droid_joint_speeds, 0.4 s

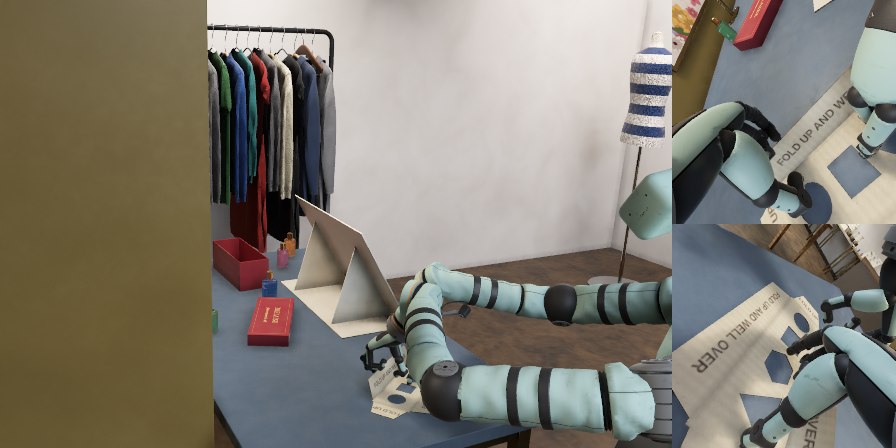R joints 80 27 -38 55 117 -98 -31, 627 -44 8, 1 -1 -100, -9 100 -1, 63, tips 12 -12 102, 14 89 103, 5 37 62. L joints 87 34 -57 78 81 -102 95, 649 63 34, -14 -1 -99, -99 -9 14, 25, tips 13 -13 90, 14 -65 89, 5 -37 63. Torso joints 139. Base. Camera 39 1166 707, 54 -80 -27, -82 -57 3

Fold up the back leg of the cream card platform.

[0.01, -0.01, 0.00, -0.03, 0.00, 0.00, -0.01, 0.41, -0.002, 0.003, 0.002, 0.000, 0.000, 0.000, 0.000, 0.000, 0.000, -0.06, 0.09, -0.03, 0.31, 0.06, -0.13, 0.25, 0.73, 0.000, 0.000, 0.000, -0.001, -0.003, 0.003, 0.000, 0.000, 0.000, 0.000, 0.000, 0.000, 0.000]
